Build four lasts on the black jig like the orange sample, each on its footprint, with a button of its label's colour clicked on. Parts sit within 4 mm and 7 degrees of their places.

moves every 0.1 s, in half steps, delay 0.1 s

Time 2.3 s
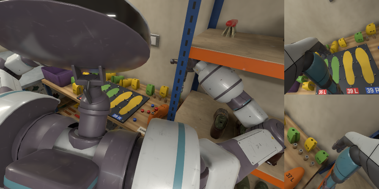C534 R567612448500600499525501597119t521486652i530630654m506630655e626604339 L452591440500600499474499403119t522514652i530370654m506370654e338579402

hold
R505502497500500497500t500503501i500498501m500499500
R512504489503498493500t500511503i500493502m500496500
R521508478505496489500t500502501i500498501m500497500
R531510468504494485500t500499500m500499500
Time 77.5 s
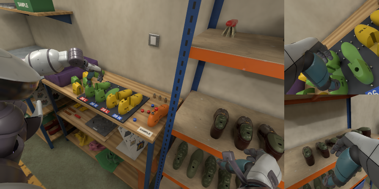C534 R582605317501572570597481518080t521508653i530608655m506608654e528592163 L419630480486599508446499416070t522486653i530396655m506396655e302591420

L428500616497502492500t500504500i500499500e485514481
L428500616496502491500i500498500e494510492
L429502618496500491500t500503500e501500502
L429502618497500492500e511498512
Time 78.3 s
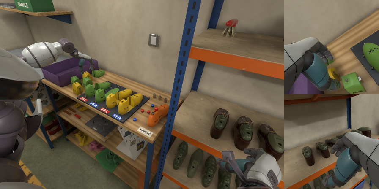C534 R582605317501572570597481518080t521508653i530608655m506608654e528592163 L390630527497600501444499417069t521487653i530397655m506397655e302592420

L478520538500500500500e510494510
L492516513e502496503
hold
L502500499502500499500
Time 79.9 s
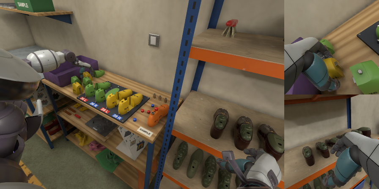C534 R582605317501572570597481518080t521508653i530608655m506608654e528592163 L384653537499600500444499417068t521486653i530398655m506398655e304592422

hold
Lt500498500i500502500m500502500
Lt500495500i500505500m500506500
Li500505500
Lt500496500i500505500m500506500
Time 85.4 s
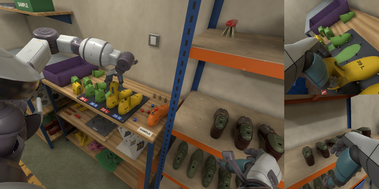C534 R582605317501572570597481518080t521508653i530608655m506608654e528592163 L460629459500600500584500446053t522480653i529405654m505407655e373554454

L499510498
L499508498
L499510498
L500510500
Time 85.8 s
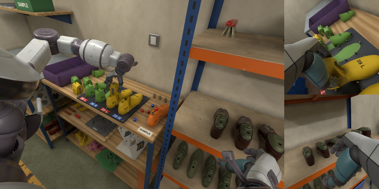C534 R582605317501572570597481518080t521508653i530608655m506608654e528592163 L459632459500600500584500446053t522480653i529405654m505407655e373555454

L500508500
hold
L501500502
hold
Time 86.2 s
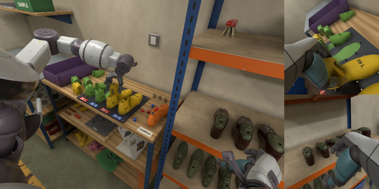C534 R582605317501572570597481518080t521508653i530608655m506608654e528592163 L459632459500600500584500446053t522480653i529405654m505407655e373555454

hold
hold
hold
hold
L500490500
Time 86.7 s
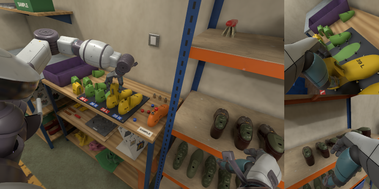C534 R582605317501572570597481518080t521508653i530608655m506608654e528592163 L460632459500600500584500446053t522480653i529405654m505407655e373555454

L500482500
L500476500
L500478500
L500486500
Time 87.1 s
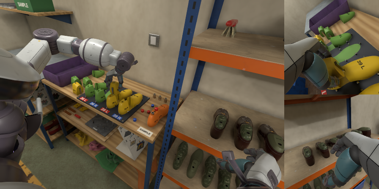C534 R582605317501572570597481518080t521508653i530608655m506608654e528592163 L460628459500600500584500446053t522480653i529405654m505407655e372555454

L500494500
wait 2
L500500500
L500504500498504501500
L500508500
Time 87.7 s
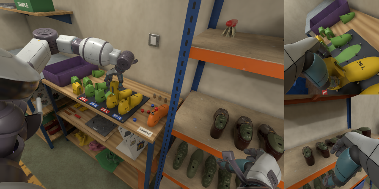C534 R582605317501572570597481518080t521508653i530608655m506608654e528592163 L460627459500600500584500446053t522480653i529405654m505407655e372554454

L500510500
L500510500
L499510498
L499510498
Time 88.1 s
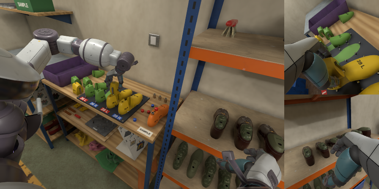C534 R582605317501572570597481518080t521508653i530608655m506608654e528592163 L460630459499600499583500445053t522480653i529405654m505407655e373555454

L499510498
L500508500
L500510500
L500508500t505445480
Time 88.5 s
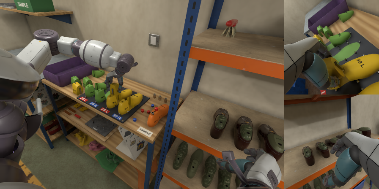C534 R582605317501572570597481518080t521508653i530608655m506608654e528592163 L459632459499600499583500445053t522480653i529405654m505407655e373556454

hold
hold
hold
L499512498
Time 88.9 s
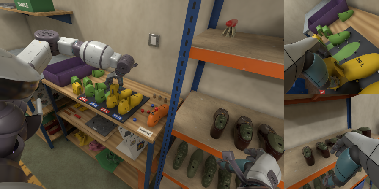C534 R582605317501572570597481518080t521508653i530608655m506608654e528592163 L459633459499600499583500445053t521480653i529405654m505407655e373556454

L500526500e506502501
L500536500e508504501
L500536500e504506502
L499538498e507512503
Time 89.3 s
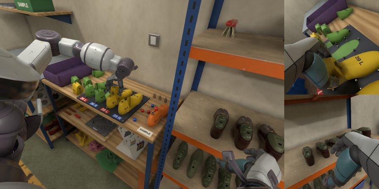C534 R582605317501572569597481518080t521508653i530608655m506608654e528592163 L459639459499600499583500445053t521480653i529405654m505407655e374557455

L499538498e507512503
L500536500e507512503
L500534500e508508501
L500526500
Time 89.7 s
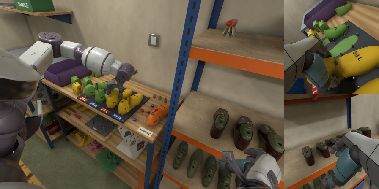C534 R582605317501572570597481518080t521508653i530608655m506608654e528592163 L459646459499600499583500445053t521480653i529405654m505407655e375559455

L500518500
L500508500
hold
hold
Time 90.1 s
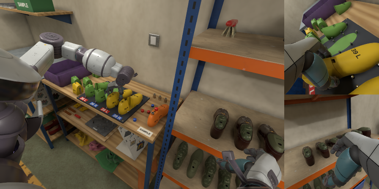C534 R582605317501572570597481518080t521508653i530608655m506608654e528592163 L459650459499600499583500445053t521480653i529405654m505407655e376560455

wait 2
L498502501t503457488i500528493m501516495
Lt501485498i500510499m500506499
Lt500501500i500499500m500499500
hold
Lt500499500i500499500m500499500
L500498500t500499500i500499500m500499500
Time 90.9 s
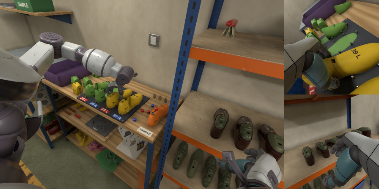C534 R582605317501572570597481518080t521508653i530608655m506608654e528592163 L459650459499600499583500445058t521483653i529403654m505406655e376560455

L500478500t500501500i500497500m500497500
L503456500500504500500t500504500i500494500m500494500
L517426503500512500500i500494500
L535412505500522500500t500497500i500503500m501500499e507466495
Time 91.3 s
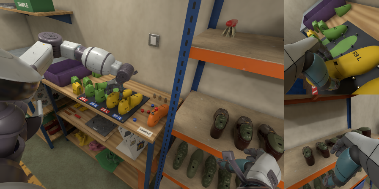C534 R582605317501572570597481518080t521508653i530608655m506608654e528593163 L460644459499600499582500443065t521485653i529399654m505401655e375559455

L563420510501538502500t500492500m501505499e527460496
L586444515501552502500t501478497i500514499m500509498e539462497
L599472519501560502500t500499500i500501500m500502500e545474498
L601488519502562499500t500502500i500501500m500502500e542478497
